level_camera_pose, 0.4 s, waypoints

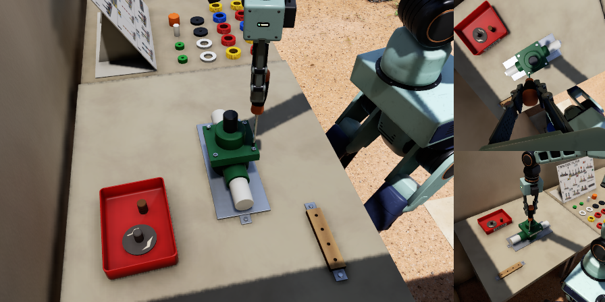R 60 449 577, 1 100 1, 5 -1 100, 28. Base. Camera 717, 0 74 67, 100 -1 0
R515612394501600501505499600028 B500500500

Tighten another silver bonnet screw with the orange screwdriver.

R515612394501600501425500566000
